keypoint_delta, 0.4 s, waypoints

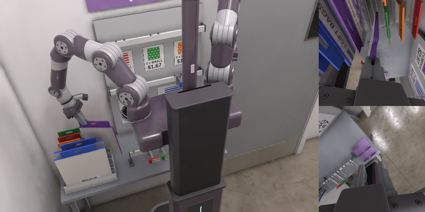R 314 722 1220, 1 100 0, 98 -1 -21, 26. L -428 840 993, 31 95 4, 13 -8 99, 5. Base. Camera 1184, -4 61 79, 100 6 0

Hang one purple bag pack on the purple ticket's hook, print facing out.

R501500500499500500499500500 L583490548502500442484498459 B500500500
